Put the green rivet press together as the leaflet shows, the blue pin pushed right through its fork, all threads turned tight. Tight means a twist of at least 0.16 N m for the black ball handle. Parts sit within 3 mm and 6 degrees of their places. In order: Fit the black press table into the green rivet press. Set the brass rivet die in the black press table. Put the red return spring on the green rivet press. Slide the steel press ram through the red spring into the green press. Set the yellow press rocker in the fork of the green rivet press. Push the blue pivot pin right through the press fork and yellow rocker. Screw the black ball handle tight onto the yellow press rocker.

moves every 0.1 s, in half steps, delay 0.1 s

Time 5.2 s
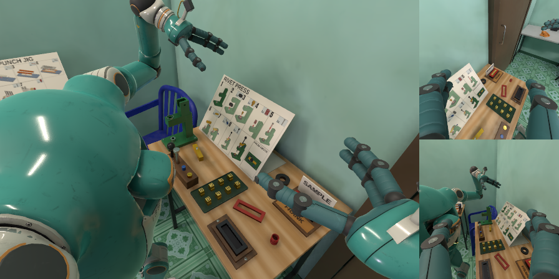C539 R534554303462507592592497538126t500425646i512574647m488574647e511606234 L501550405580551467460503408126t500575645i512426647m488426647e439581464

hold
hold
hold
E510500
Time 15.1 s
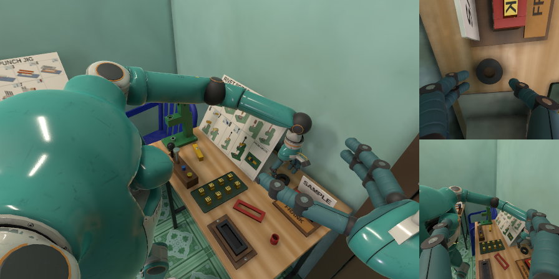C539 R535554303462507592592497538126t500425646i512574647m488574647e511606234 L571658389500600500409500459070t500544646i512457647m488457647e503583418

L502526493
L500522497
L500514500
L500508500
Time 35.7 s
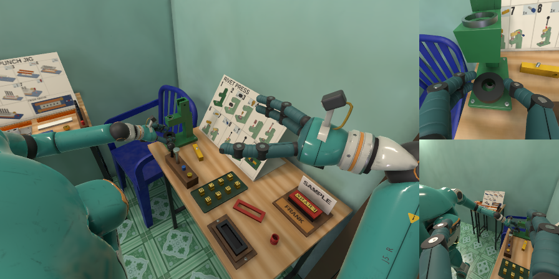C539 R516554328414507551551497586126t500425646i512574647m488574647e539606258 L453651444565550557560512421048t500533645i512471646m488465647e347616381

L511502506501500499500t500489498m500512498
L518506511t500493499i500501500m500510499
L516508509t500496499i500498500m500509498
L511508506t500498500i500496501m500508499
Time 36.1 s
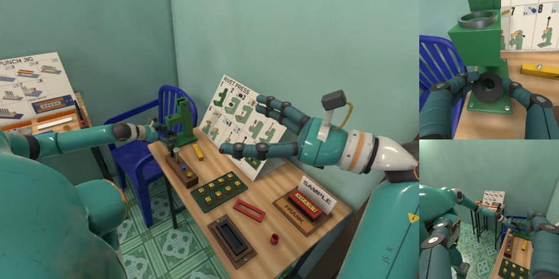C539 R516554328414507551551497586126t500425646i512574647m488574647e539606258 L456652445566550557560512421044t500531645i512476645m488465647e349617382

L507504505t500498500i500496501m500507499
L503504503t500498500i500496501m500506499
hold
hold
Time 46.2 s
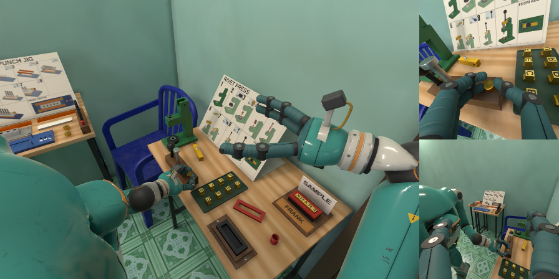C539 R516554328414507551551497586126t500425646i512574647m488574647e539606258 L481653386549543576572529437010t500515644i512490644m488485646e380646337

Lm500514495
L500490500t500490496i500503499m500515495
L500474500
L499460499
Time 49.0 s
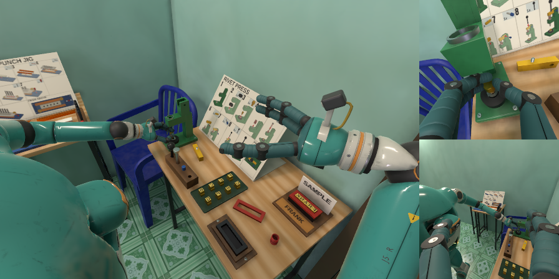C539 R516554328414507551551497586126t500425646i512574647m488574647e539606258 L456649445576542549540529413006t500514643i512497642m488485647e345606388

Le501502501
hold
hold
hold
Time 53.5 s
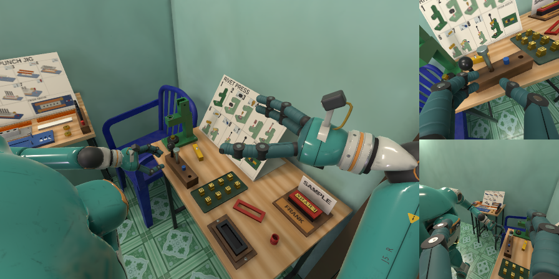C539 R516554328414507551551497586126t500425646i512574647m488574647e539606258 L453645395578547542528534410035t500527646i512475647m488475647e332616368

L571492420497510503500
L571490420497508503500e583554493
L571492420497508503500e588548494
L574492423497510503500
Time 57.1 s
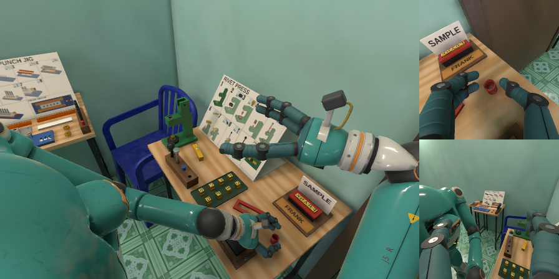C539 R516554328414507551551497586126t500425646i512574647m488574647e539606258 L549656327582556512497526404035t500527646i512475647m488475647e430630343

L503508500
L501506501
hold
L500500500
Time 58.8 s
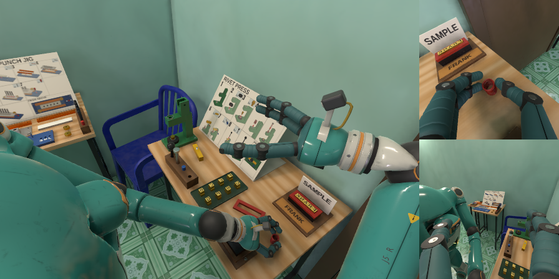C539 R516554328414507551551497586126t500425646i512574647m488574647e539606258 L550658327582556512497526404020t500519646i512482646m488482647e431629343

L499490501t500492497
L497472503t500494498e502494514
L485458516m500508498
L468452536499498501500m500509497
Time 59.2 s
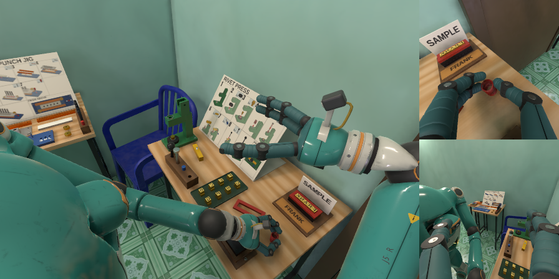C539 R516554328414507551551497586126t500425646i512574647m488574647e539606258 L550655328582556512497526404014t500516644i512487645m488482647e431629344

L452456554499494501500i500501500
L441460566500494500500e452514548
L438464572500494500500e449512554
L438464574500492500500e450508550
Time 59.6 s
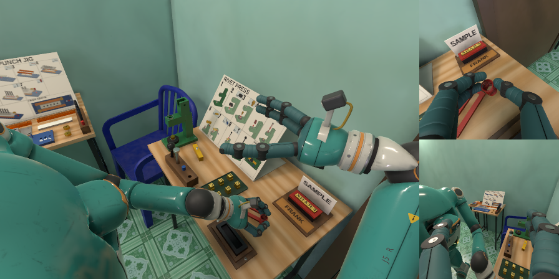C539 R516554328414507551551497586126t500425646i512574647m488574647e539606258 L540646339582556514499526403014t500516644i512488645m488482647e423631353

L438464574500492500500e449506545
L438464572500492500500e451502544
L438466572500492500500e451500541
L438464574500492500500e452498540
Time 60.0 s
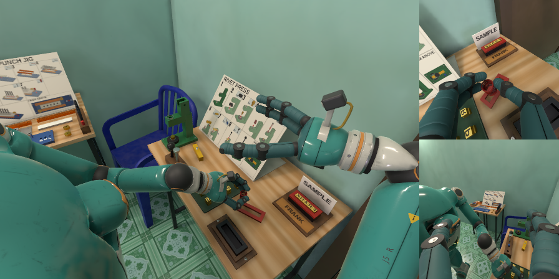C539 R516554328414507551551497586126t500425646i512574647m488574647e539606258 L526638355581556519505526404014t500516644i512488645m488482647e412633363

L438464574500490500500e452494540
L438464572500490500500e451490538
L438464572500490500500e453488537
L438464574501490501500e451486535
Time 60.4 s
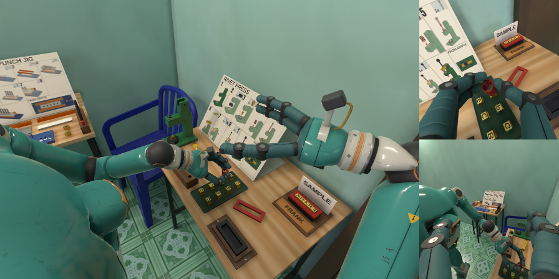C539 R516554328414507551551497586126t500425646i512574647m488574647e539606258 L512630372579556524511526404014t500516644i512488645m488482647e401631372

L438464574501490501500e451484536
L439462573500490500500e450480534
L438466572500490500500e447480531
L438464572500492500500e447478531
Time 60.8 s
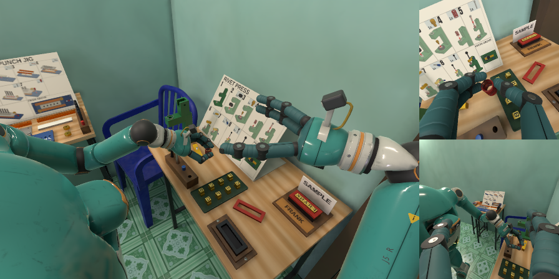C539 R516554328414507551551497586126t500425646i512574647m488574647e539606258 L498622388577556530518526405014t500516644i512488645m488482647e390628380

L438468574500492500500e445476528
L436472576500490500500e443474524
L436472576501490501500
L435476574501492501500
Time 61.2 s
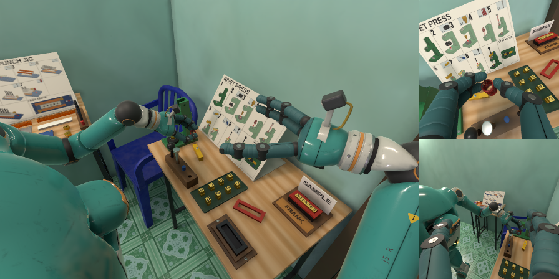C539 R516554328414507551551497586126t500425646i512574647m488574647e539606258 L484615405575556535525526407014t500516644i512488645m488482647e377622386

L435480577500492500500
L435484577500492500500
L435490577500492500500
L435494577500492500500t500495499m500510497
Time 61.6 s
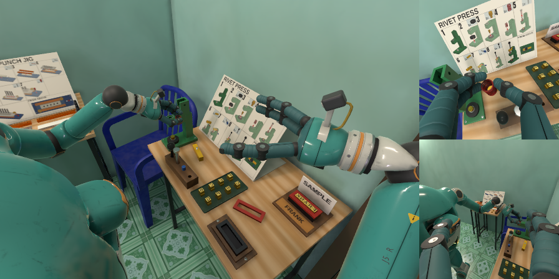C539 R516554328414507551551497586126t500425646i512574647m488574647e539606258 L469610422572556540530527408014t500516644i512488645m488482647e364617389

L438502574500494500500
L448510568501494501500
L469520555
L495534542m500508497
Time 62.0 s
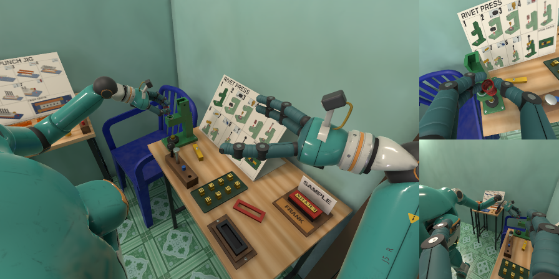C539 R516554328414507551551497586126t500425646i512574647m488574647e539606258 L456611438570556544534527410014t500516645i512488645m488483646e354613388

L511534530501498499500t500496499i500499501
L515524516m500507498
L510514505t500497499i500498501
L504508502m500506498
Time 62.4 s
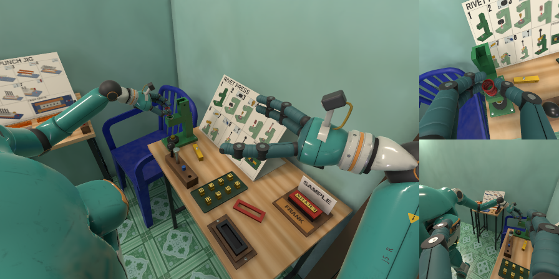C539 R516554328414507551551497586126t500425646i512574647m488574647e539606258 L456617445570556545536527411015t500517645i512487645m488483646e356615387

L501504501t500498499i500498500m500505498
Lm500505499
hold
Lt500495499i500501500m500506499
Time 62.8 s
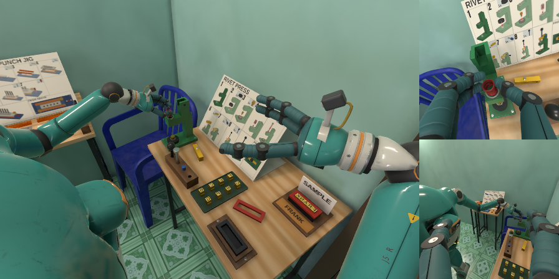C539 R516554328414507551551497586126t500425646i512574647m488574647e539606258 L457618446570556545536527411017t500518645i512485646m488483646e356615387

Lt500493498i500502500m500507498
hold
Lt500495499
Lt500497499i500499500m500506498
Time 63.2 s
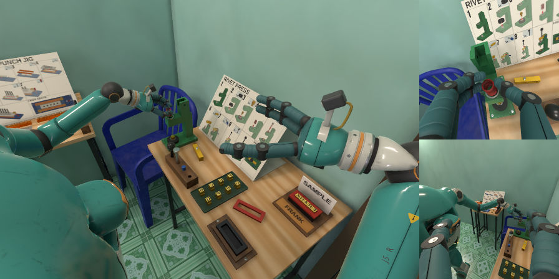C539 R516554328414507551551497586126t500425646i512574647m488574647e539606258 L457618446570556545536527411015t500517645i512487645m488483647e356615387

Lt500498499m500505498
Li500498501m500504499
Lt500498500i500498501
L501502501501500501500m500503499
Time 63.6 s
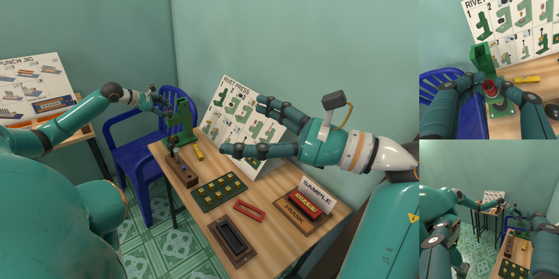C539 R516554328414507551551497586126t500425646i512574647m488574647e539606258 L457618446570556545536527411016t500517646i512486646m488483647e356615387

L504506502504500502500
L504510502505500503500t500498499i500499500
L501514501m500503499
L500512500i500499500
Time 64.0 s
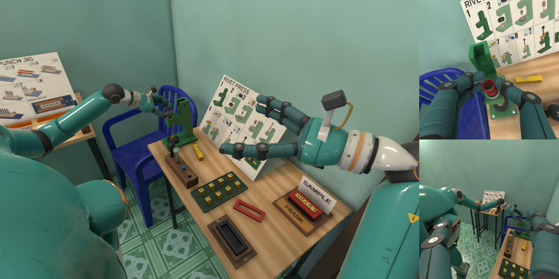C539 R516554328414507551551497586126t500425646i512574647m488574647e539606258 L457620446569556546535530411017t500518646i512484646m488483647e357616387

L500508500
L500504500i500499500m500502499
hold
Lm500503499
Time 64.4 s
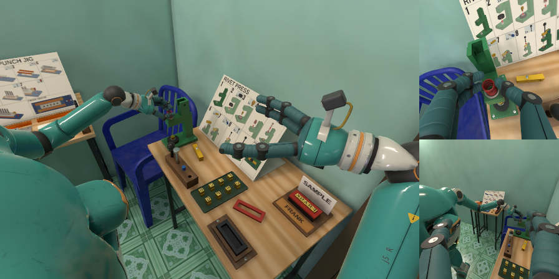C539 R516554328414507551551497586126t500425646i512574647m488574647e539606258 L457621446569556547535530412018t500518646i512484646m488482647e356616386

Lt500497499i500501500m500504499
Lt500496499i500502500m500505499
Lt500498500i500501500m500502500
Lt500501500i500499500m500499500
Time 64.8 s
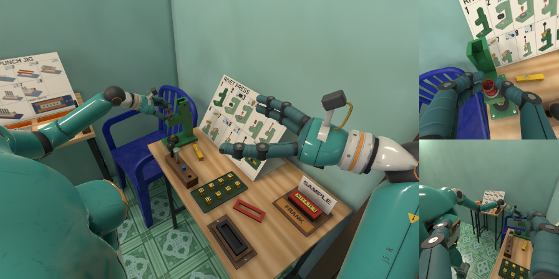C539 R516554328414507551551497586126t500425646i512574647m488574647e539606258 L457621446569556547535530411017t500517646i512484646m488482647e356616386

L499498499t500502500i500497500m500498500
Lt500503500i500496500m500497500
L493492495t500504500i500495500m500496500e489492502
L484480485t500508500i500492500m500493500
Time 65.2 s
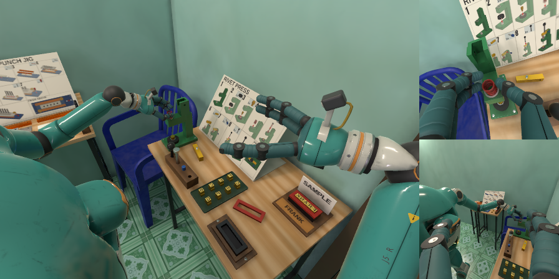C539 R516554328414507551551497586126t500425646i512574647m488574647e539606258 L457621446569556547535530411022t500520646i512481646m488480647e356616386

L479470470500504500500t500508499i500493500
L483466457499508501500
L496474439496514501500
L512488420496522501500
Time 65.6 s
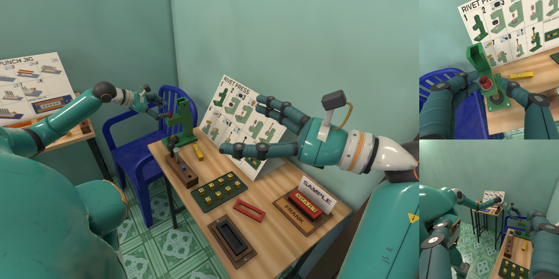C539 R516554328414507551551497586126t500425646i512574647m488574647e539606258 L453614438571556543531530410037t500528645i512474646m488474647e351614386

L522504408496526501500
L527518404496530501500
L526530407494530500500t500499500
L523536415496528498500
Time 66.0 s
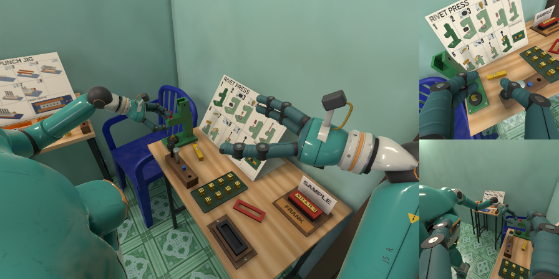C539 R516554328414507551551497586126t500425646i512574647m488574647e539606258 L458616417577558526512527405038t500528645i512474646m488473647e349614384

L522542432497524500500
L519550456497516500500
L517546480497510500500
L510534493
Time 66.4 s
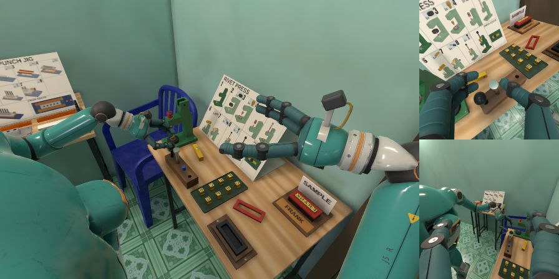C539 R516554328414507551551497586126t500425646i512574647m488574647e539606258 L463626404581557514498525403037t500528645i512474646m488473647e349619380

L507520499
L504510502
L501504501
hold
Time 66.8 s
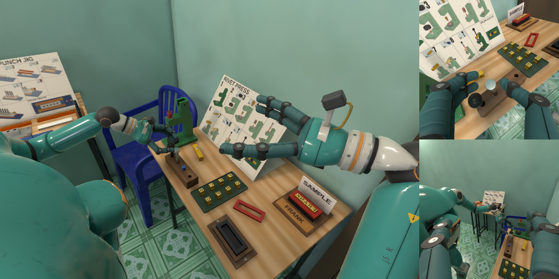C539 R516554328414507551551497586126t500425646i512574647m488574647e539606258 L464630404581558512497525403037t500528645i512474646m488473647e349620378

hold
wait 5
L506512500499500499500
L511524501
L513528502500500497500
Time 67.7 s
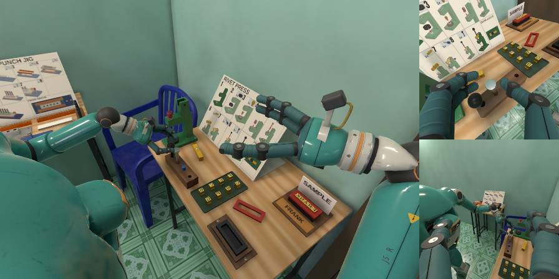C539 R516554328414507551551497586126t500425646i512574647m488574647e539606258 L465631404581557512497524403037t500528645i512474646m488473647e350621378

L511524501
L506520500
L504514502
L503510500
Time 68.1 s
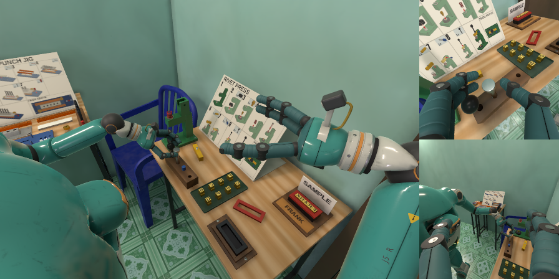C539 R516554328414507551551497586126t500425646i512574647m488574647e539606258 L467636404582556512498525403037t500528645i512474646m488473647e351623376

hold
L500502500
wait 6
Lt500493500i500508500m500506499
L501500501t500490500i500510500
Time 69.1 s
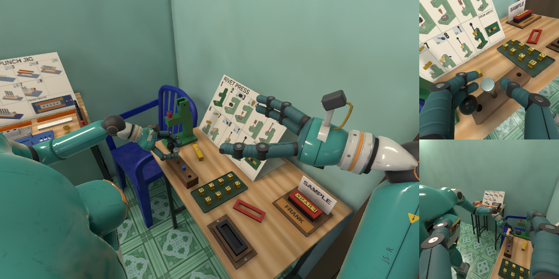C539 R516554328414507551551497586126t500425646i512574647m488574647e539606258 L467637404582556512498525403037t500528645i512474646m488473647e351624375

Lt500496500i500505500m500506499
Lt500496500i500505500m500505500
Lt500497500m500504500
Lt500499500i500501500m500501500
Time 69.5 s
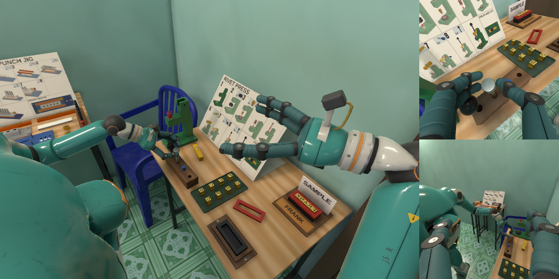C539 R516554328414507551551497586126t500425646i512574647m488574647e539606258 L468637404582556512498525403022t500520645i512482647m488480646e351624376

Lt500497499i500502499m500502499
Lt500493497i500505498m500506498
Lt500490496i500507497m500508497
Lt500492497
L500490500t500492497i500504499m500509497
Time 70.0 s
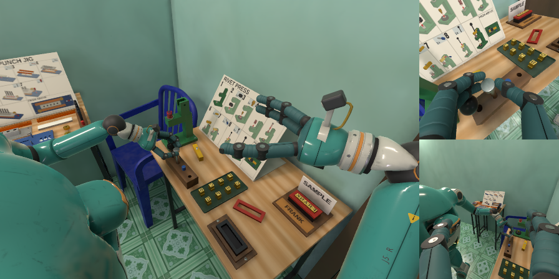C539 R516554328414507551551497586126t500425646i512574647m488574647e539606258 L468637404582556512498525403017t500517644i512487645m488480646e351624376

L500472500t500493498m500510497
L500456500
L499448499
L500440500500496500500t500492497i500501500m500511497
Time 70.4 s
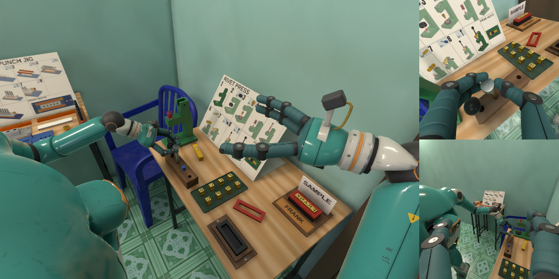C539 R516554328414507551551497586126t500425646i512574647m488574647e539606258 L468632404582556512498525403014t500517644i512491644m488480646e352622378

L500432503500492500500
L500420506500488500500
L497406508500484500500
L496396514500480500500
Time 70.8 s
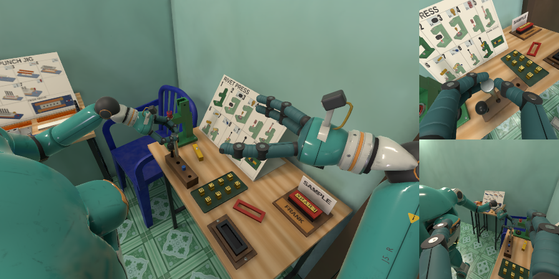C539 R516554328414507551551497586126t500425646i512574647m488574647e539606258 L467617405581556516503524403014t500517644i512492644m488480647e355619384

L496396520500476500500
L493400531500474500500
L489404542500474500500
L486418556500476500500
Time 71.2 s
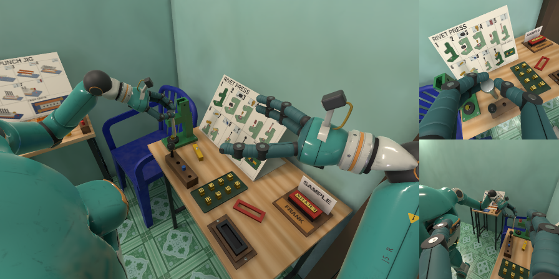C539 R516554328414507551551497586126t500425646i512574647m488574647e539606258 L466595410577557530519524405014t500516644i512492644m488480647e364609395

L480438574500476500500
L478464589500476500500e495464518
L476486596501478501500
L476502594501480501500
